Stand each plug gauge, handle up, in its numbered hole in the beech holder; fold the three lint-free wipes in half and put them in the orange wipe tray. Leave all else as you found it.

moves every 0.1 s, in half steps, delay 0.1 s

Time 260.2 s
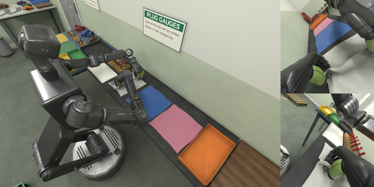C549 R454694437498600504435496576008t516538622i521559624m504565624r487562621l473564609e495668351 L491696462501600499436501577018t516467623i521433625m504434625r487436622l472434609e405656472

Rt500504499m500498500r500497500l500498500 Lt501486496i500508498m500505499
Rt500499500i500499500m500499500l500497500
R499504498t500496502i500500501m500500501r500498500 Lt500496499i500502500r500501500l500501500
Rt499495502i500501501 Lt500502501i500499501l500502500
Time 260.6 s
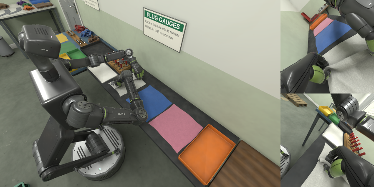C549 R454694438498600504435495576004t516541621i521558623m504563624r487560621l473561609e494668350 L491696462501600500437501577002t516455620i521440623m504435625r487438622l473436609e404656472

Rt499495502i500502501m500501501r500499500 Lt499505502i500498501m500502500r500502500
R501506498t500497501i500501501m500500501r500498500l500499500 L498506501t500501501i500501500m500504500
Rt500496502i500502501 Lt500499500l500501500
Rt500499500i500500501 Lt501494498i500504499m500505499r500501500
Rt500505498i500497499m500498499r500499500l500499500 Lt501493498i500504499m500505499r500501500l500501500
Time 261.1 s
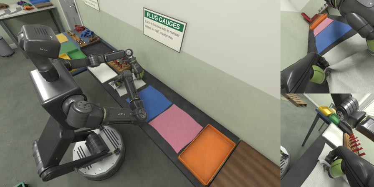C549 R453694438498600504435495576005t516540622i521557624m504562625r487558621l473560609e494668350 L491696462501600500437501577004t516457621i521440624m504436625r487440622l473438609e405656472

Rt501510497i500494498m500496499 Lm500505499l500501500
R501506496l500499500 Lm500505499r500501500
R501504496 Lt500494498i500504499m500506499r500502500l500501500
Rt501508497i499493498m500498499r500499500l500498500 Ll500501500
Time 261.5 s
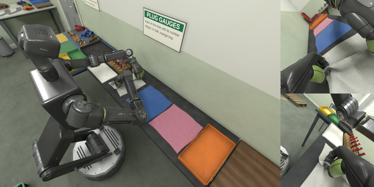C549 R454694438498600504435495576001t516543622i521557624m504560624r487557621l473559609e494668350 L491696462501600499437501577001t516455621i521441624m504437624r487441622l473439609e405656472

Rm500497499r500498500
R501506498 Lt500494497i499505499l500501500
R501506498 Lr500501500l500501500
Lm500505499
Ri500492498 Li500506498l500501500
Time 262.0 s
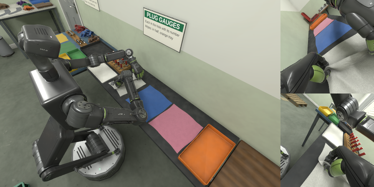C549 R453694438497600504435495576000t516543622i521557624m504560624r487555621l472557609e494668350 L491696462501600500437501577000t516454621i521440624m504441624r487443622l473441609e405656472

hold
Rt501509497l500499500
Rm501497499r500499500 Lt501494498
hold
Rt501510496i499492497l500499500
hold
R501506496 Lt500493497
R501502496 L496502501r500501500
R502498499 L494498500
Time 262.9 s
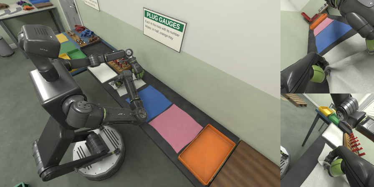C549 R453694438497600504435495576000t516543622i521557625m504559624r487554621l472555609e494668350 L491696462501600499436501577000t516454621i521440624m504442624r487443622l472441609e405656472

R502494499 L494494498
R502490499 L496490499
R501486498 L497484497
R501482498 L497480497l500501500
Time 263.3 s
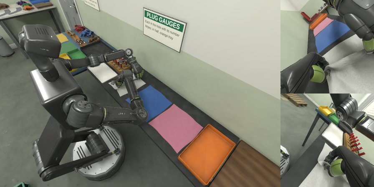C549 R454693438498600503435496576000t516543622i521557625m504558624r487554621l472555609e495667351 L490696463500600500436500577000t516454621i521440624m504442624r487444622l472441609e404656473

R501480498 L496480499
R501478498 L498476499
R501474498 L498472499
R499470496 L498470499
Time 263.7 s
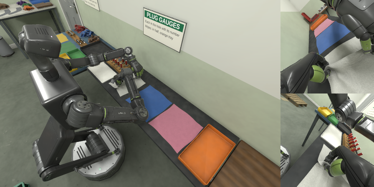C549 R455689438498600504435496576000t516543622i521557625m504558624r487554621l472555609e496666351 L489691463500600500436500577000t516454621i521440624m504443624r487444622l472442609e404655474

R499468496498502499500 L498468499
R501468496 L498466499
R501466496 L498464499502500501500
R501464496 L496464499
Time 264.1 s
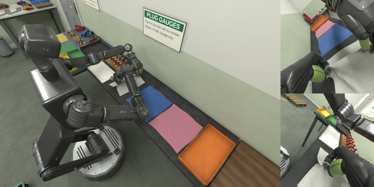C549 R455683437498600503436497577000t516543622i521557625m504558624r487554621l472555609e497663353 L489685463500600500436500577000t516454621i521440624m504443624r487444622l472442609e404652475

R501462496 L496462499
R501460498499500498500 L498460501499500502500
R501460496 L498460501
R501462496 L498460499
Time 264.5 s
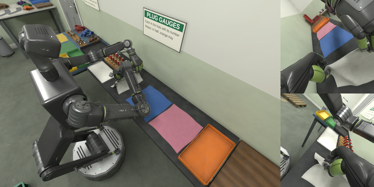C549 R455675436499600502436498577000t516543622i521557625m504558624r487554621l472555609e498658355 L489677464499600501436499577000t516454621i521440624m504443624r487444622l472442609e405648475

R501464496 L496462499
R501464496 L496462499
R501466496 L496466499
R499468498498500499500 L498468499
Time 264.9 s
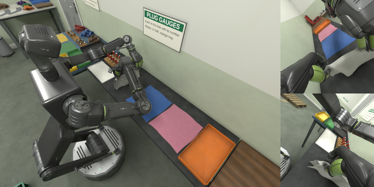C549 R456667436499600502436498577000t516543622i521557625m504558624r487554621l472555609e500654357 L489669464499600500436499577000t516454621i521440624m504443624r487444622l472442609e407644476

R499472498 L498470499
R501474496 L498474499
R501476496 L498476499502500501500
R499478498 L498478499
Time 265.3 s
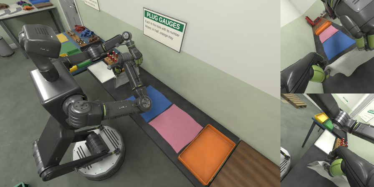C549 R456661435499600501436499577000t516543622i521557625m504558624r487554621l472555609e500650359 L488663464499600500436499577000t516454621i521440624m504443624r487444622l472442609e408641476

R499482498 L498482499
R501486498 L498486499
L497492497
L499496498
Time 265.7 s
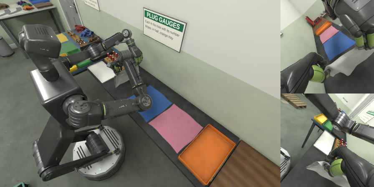C549 R456657435499600501436499577000t516543622i521557625m504558624r487554621l472555609e501648360 L488659465499600501436498577000t516454621i521440624m504443624r487444622l472442609e408638476

R499498498
hold
hold
R499498498501500498500
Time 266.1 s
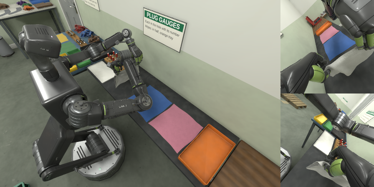C549 R456657435499600501436499577000t516543622i521557625m504558624r487554621l472555609e501648360 L488659465498600501436498577000t516454621i521440624m504443624r487444622l472442609e408638476

hold
L499498496
hold
L499498498
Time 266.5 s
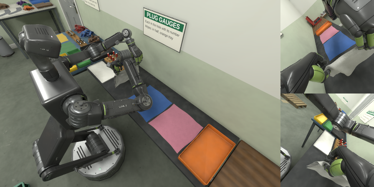C549 R456657435500600501436499577000t516543622i521557625m504558624r487554621l472555609e501648360 L488659464499600501436498577000t516454621i521440624m504443624r487444622l472442609e408638476

hold
hold
hold
B500497500
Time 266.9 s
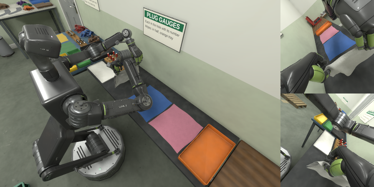C549 R456657435500600501436499577000t516543622i521557625m504558624r487554621l472555609e501648360 L489659464499600501436498577000t516454621i521440624m504443624r487444622l472442609e408638476

B500492500
B500486500
B500479500
B500472500
